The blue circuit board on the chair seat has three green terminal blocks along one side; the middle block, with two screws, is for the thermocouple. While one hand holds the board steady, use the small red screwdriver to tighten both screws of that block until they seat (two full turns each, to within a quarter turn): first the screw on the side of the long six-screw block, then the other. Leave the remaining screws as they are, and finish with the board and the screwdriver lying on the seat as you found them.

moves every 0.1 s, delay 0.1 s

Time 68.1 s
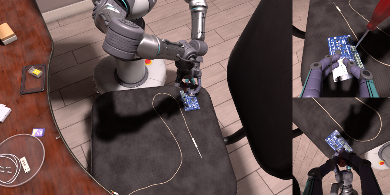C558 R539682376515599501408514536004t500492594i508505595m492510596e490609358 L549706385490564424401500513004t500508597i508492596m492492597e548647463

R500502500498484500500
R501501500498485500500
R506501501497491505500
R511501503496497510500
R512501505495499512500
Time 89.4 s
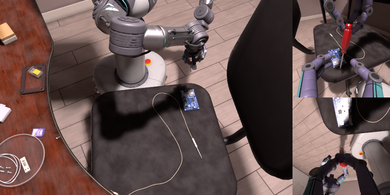C558 R545669393513596526401514497000t500494594i508496592m492512597e492608360 L549676406476541412404505529030t500521596i508480597m492479597e561637495

R501499506506506500500 L500489509495502498500
R501499504504504500500 L500492507496501498500
R501499503502502500500 L500495504
R500499501
hold
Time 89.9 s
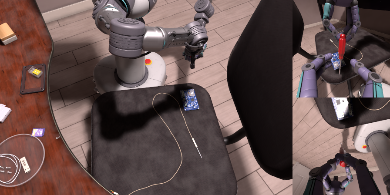C558 R545668396515594532401514505000t500494594i508496592m492512597e492608359 L549672409476537410405510530030t500521596i508480597m492479597e562638500

Rt500518489
L499500499
L497502492499500500500
L495504485
L495504483
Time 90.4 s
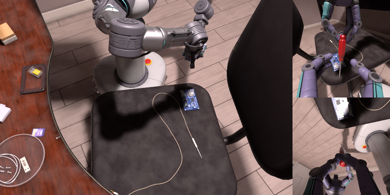C558 R545668396515594532401514505000t500494594i508496592m492512597e492608359 L548673406476536410405510530030t500521596i508480597m492479597e561639497

L495504486
L496503489
L497502492
L498501496499500500500
hold
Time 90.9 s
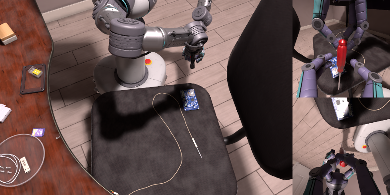C558 R545668396515594532401514505000t500494594i508496592m492512597e492608359 L546674400475535410405510530030t500521596i508480597m492479597e561640491

hold
L500500500t500498500i500502500m500502500
Lt500495500i500505500m500505500
Lm500505500
Lt500495500i500505500m500505500
Lt500495500i500505500m500505500
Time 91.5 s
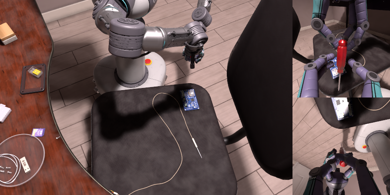C558 R545668396515594532401514505000t500494594i508496592m492512597e492608359 L546674400475535410405510530020t500516596i508485597m492484597e561641491

Lt500495500i500505500m500505500
Lt500495500i500505500m500505500
Lt500495500i500505500m500505500
Lt500501500i500501500m500506500
Lt500496498i500504498m500504498
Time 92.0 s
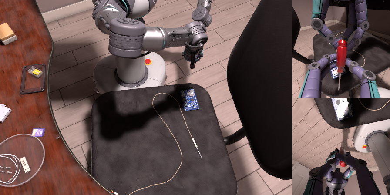C558 R545668396514594532401514505000t500494594i508496592m492512597e492608359 L546674400475535410405510530012t500512597i508489597m492489598e561641491

Lt500490496i500507497m500507497
Rt500517490i500494496m500473483 Lt500485493i500511496m500509496
Li500510496m500510496
Lt500486493i500511495m500511495
hold
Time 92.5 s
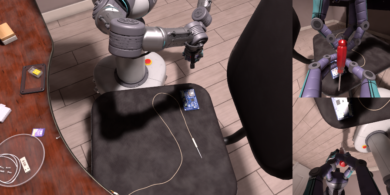C558 R545668396515594532401514505000t500494594i508496592m492512596e492608359 L546674400475535410405510530009t500511596i508490597m492490597e561641491

hold
Rt500509495i500497498m500485493
Rt500501500i500499500m500499500
Rt500499500i500501500m500501500
hold
Rt500499500i500501500
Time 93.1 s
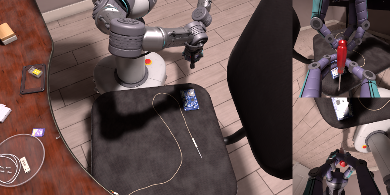C558 R545668396515594532401514505002t500492595i508497592m492514597e492608359 L546674400475535410405510530009t500511596i508490596m492490597e561641491

Rt500499500i500501500m500500499
Rt500495500i500505501m500504500
Rt500490501i500516503m500508500
Ri500517504
Ri500514503m500503500
Ri500509502
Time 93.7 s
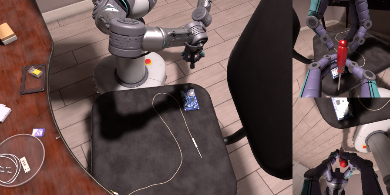C558 R545668396515594532401514505022t500483596i508511596m492521597e492608359 L546674400475535410405510530009t500511596i508490596m492490597e561641491

Rm500498500
Rt500499500
Ri500502500m500498500
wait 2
R500500500502509503500
R499500500505525508500
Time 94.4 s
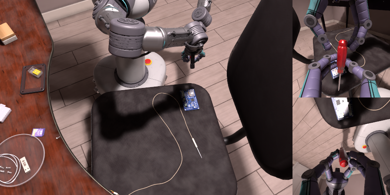C558 R545668396514594532401513507026t500481596i508518597m492519597e492608360 L546674400475535410405510530009t500511596i508490596m492490597e561641491

R498500500506536511500
R498500500507540511500
R498500500508540511500
R498500500508540512500
R498500500508540512500e499491505
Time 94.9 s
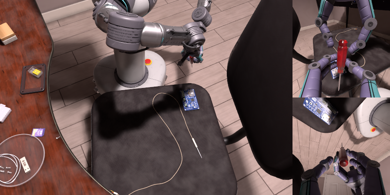C558 R544668395518593533428490569026t500481596i508519597m492519597e491603362 L546674400475535410405510530009t500511596i508490596m492490597e561641491

R498500500507540512500
R499500501506531509500
R501501502503514504500
R502502502
R502502502500500500500
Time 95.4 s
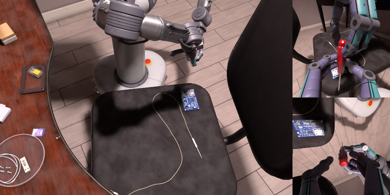C558 R544669396520593532473474593026t500481596i508519597m492519597e492600365 L546674400475535410405510530009t500511596i508490596m492490597e561641491

hold
R500500501
Li500510497
hold
hold
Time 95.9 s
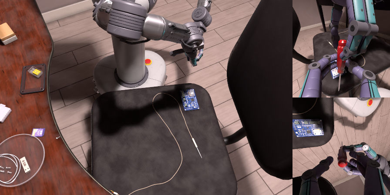C558 R545669396520593532473474593026t500481596i508519597m492519597e493600365 L546674400475535410405510530009t500510596i508490597m492490597e561641491

R501499500t500503500i500497500m500496500
Rt500507500i500493500m500493500
Rt500510500i500490500m500495500
Rt500505500i500495500m500495500
Rt500504500i500495500m500495500
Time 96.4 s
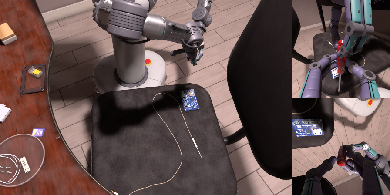C558 R545669396520593532473474593012t500489596i508512597m492513597e493600365 L546674400475535410405510530009t500510596i508490597m492490597e561641491

Rt500505498i500495498m500496499
Rt500514493i500488495m500490496
Lt500487494i500511495
Rt500513493i500487494m500491496 Lt500490496i500509497m500508497
Rt500514492i500485493m500491495 Lt500496499i500503499m500503499
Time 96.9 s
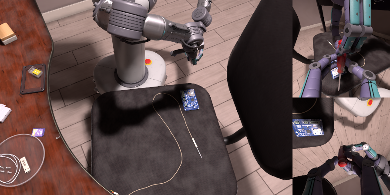C558 R545669396520593532473474593007t500491595i508511597m492508596e493600365 L546674400475535410405510530009t500511596i508490597m492490597e561641491

Rt500515492m500490495 Lt500501500i500499500m500499500
Rt500516491i500484493m500489495
Rt500517490i500483492 Li500499500
Lt500501500i500499500m500499500
Lt500503500i500497500m500497500
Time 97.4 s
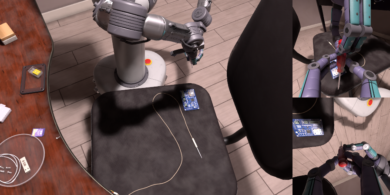C558 R545669396520593532473474593006t500492595i508510596m492508595e493600365 L546674400475535410405510530013t500512596i508488597m492488597e561641491

Lt500505500i500495500m500495500
Lt500504500
hold
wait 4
L500499501
L501497505
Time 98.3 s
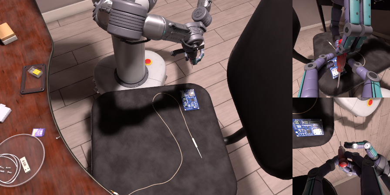C558 R545669396520593532473474593006t500492594i508510596m492508595e493600365 L546674400475535410405510530023t500517596i508483597m492483597e561641491

R500500500499499500500 L503495510
R499500496497493500500 L505494515
R498501491494486499500 L505495516501500500500
R498501487491480498500t500516491i500482491 L504507503507498502500
R498501485489476498500 L503522487513496504500
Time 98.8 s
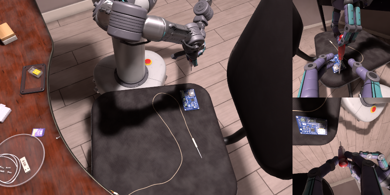C558 R544670393516595527455483588006t500492594i508510596m492508595e493601364 L548674406476539411405508529023t500517596i508483597m492483597e562637496

R497501483488474499500 L502533477516494503500
R497502482488473500500 L502538474516492502500
R497502483488473501500 L503537474514492500500
R497501484489474502500 L502534476511493498500
R498501485491477502500 L500530480507495497500
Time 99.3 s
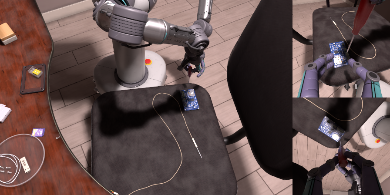C558 R543671383506599511418499557006t500492594i508510596m492508595e493602364 L550694392486561422401499517023t500517596i508483597m492483597e555636472

R498502486492479502500 L500525483503497497500
R498505488493482503500 L499520486501498498500
R498509491494485503500 L499515490501499499500
R498514494496491501500 L499510493501499500500
R499517497498496500500 L499507496
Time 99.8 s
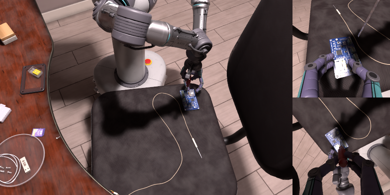C558 R542675377500600500404500529006t500492594i508510596m492508595e496604364 L550704385490564424401501513023t500517596i508483597m492483597e549645464

R500515500 L500504498
R500511501
R500506500
hold
hold
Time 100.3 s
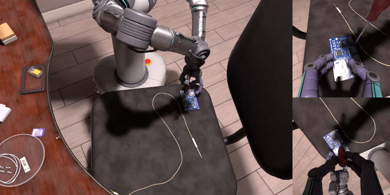C558 R542680377500600500404500528006t500492594i508510596m492508595e498605364 L550705385490564424401501513023t500517596i508483597m492483597e548646463

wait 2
Lt500498500i500503500m500503500
Lt500495500i500506500m500506500
Lt500495500
Lt500495500i500506500m500506500
Lt500495500i500506500m500505500
Lt500496499i500504499m500504499
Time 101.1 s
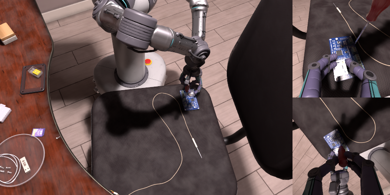C558 R542680377500600500404500528006t500492594i508510596m492508595e498605364 L550705385490564424401501513010t500511596i508490597m492490597e548646463

Rt500516492i500481490 Lt500499500
L499501500t500499500m500501500
hold
L500501500
L500502500
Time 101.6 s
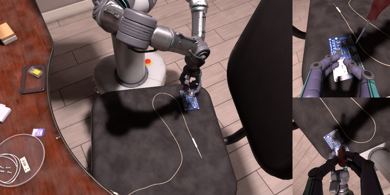C558 R542680377500600500404500528006t500492595i508510596m492508595e498605364 L550705385490564424401501513005t500509596i508492596m492492597e548646463

Rt500515492i500482491m500491496
hold
Rt500514493i500483492 L500501500
L500502500
hold
Rt500513493m500492497
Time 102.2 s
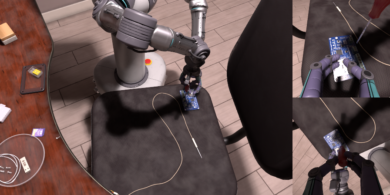C558 R542680377500600500404500528006t500492595i508510596m492508595e498605364 L550706385491564424401501513005t500508596i508492596m492493597e548647463

Ri500484492
hold
R500500500500502500500
R500502500501510501500t500513494m500493497e500503499
R501504499502520501500 L500502500
R502505499502524500500
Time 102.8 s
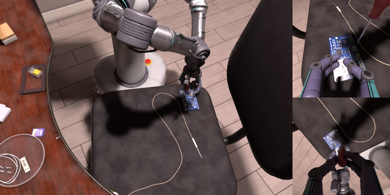C558 R542681377499600501408499538006t500492595i508510596m492508596e499606364 L550706385491564424401501513005t500508596i508492596m492493596e548647463

R501505499501523500500
R501503500501514500500 L499502501
R500501500t500512494i500485493m500494498
R500500500500501500500
Lm500499501
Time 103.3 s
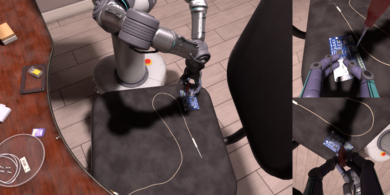C558 R542683377500600503421498562006t500491595i508510596m492508596e500606364 L550706385491564424401501513005t500508596i508492596m492493596e548647463

hold
hold
R501500500500501500500t500511495i500486493
R502500500
R502500500500501500500
Rm500495498
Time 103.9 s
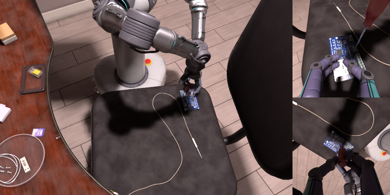C558 R543683377500600502422498563006t500491596i508510596m492508596e500606364 L550706385491564424401501513005t500508596i508492596m492493596e548647463

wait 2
R500500500t500511495i500487494
Lm500498501
Lm500498502
R500500501
hold
R500500500
hold
